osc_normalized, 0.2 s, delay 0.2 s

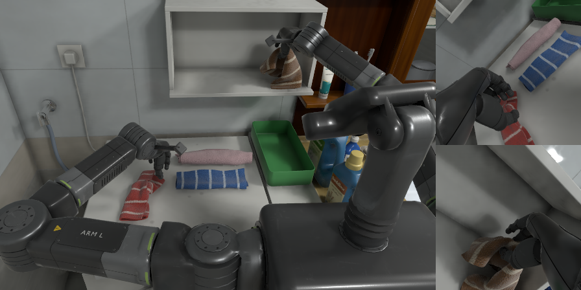R 743 -32 414, 54 2 -84, 84 4 54, 17, tips 18 40 123, 21 89 128, 3 56 128, -13 69 122, -27 71 109. L 463 351 152, 7 -2 -100, -98 20 -8, 26, tips 15 -26 124, 21 -67 126, 4 -68 125, -12 -68 122, -28 -70 109. Base. Camera -301 249 786, 81 -7 -58, -6 -100 3

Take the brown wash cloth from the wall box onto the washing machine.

[-0.161, 0.050, 0.012, -0.005, 0.024, -0.001, 0.95, 0.000, 0.000, 0.000, 0.000, 0.000, 0.000, 0.000, 0.000, 0.000, 0.000, 0.000, 0.000, 0.000, 0.000, 0.000, 0.000, 0.000, 0.000, 0.000, 0.000, 0.000, 0.44, 0.000, 0.000, 0.000, 0.000, 0.000, 0.000, 0.000, 0.000, 0.000, 0.000, 0.000, 0.000, 0.000, 0.000, 0.000, 0.000, 0.000, 0.000]
